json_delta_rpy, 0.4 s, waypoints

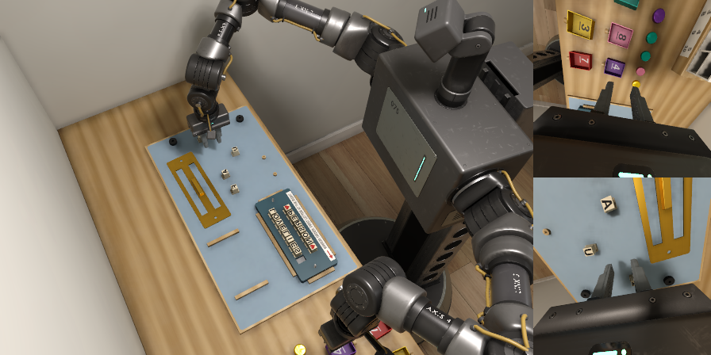R 517 -353 895, 0 0 -100, 100 9 0, 31. L 420 330 998, 0 0 -100, 99 13 0, 31. Base. Camera 655 539 2061, -18 -51 -84, -94 34 -1

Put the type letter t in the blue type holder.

{"right": {"position": {"x": 20.7, "y": -61.1, "z": -10.3}, "rotation": {"roll": 0.0, "pitch": 0.0, "yaw": -1.0}}, "left": {"position": {"x": 0.1, "y": 0.7, "z": -0.2}}}
